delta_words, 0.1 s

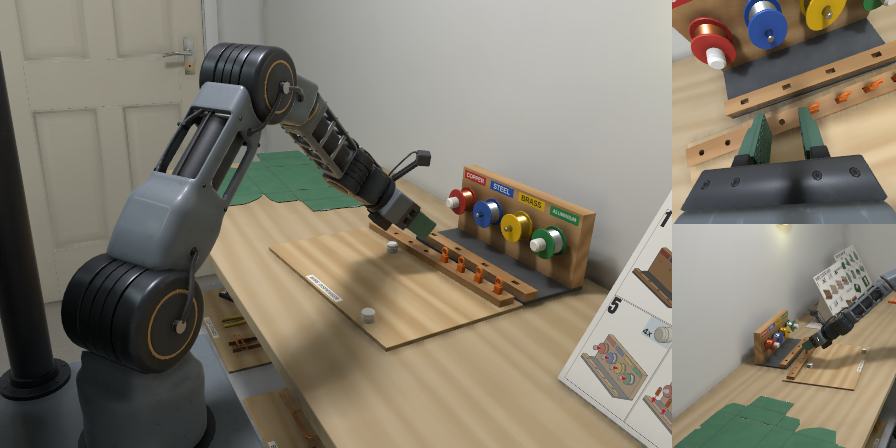R 168 430 1096, 75 62 23, 29 0 -96, 36. Base. Camera 1314, 1 37 93, 100 -2 0

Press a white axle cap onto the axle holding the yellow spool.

R left 14 down 2 near 30 tipnear 3 cw 2 tipleft 10
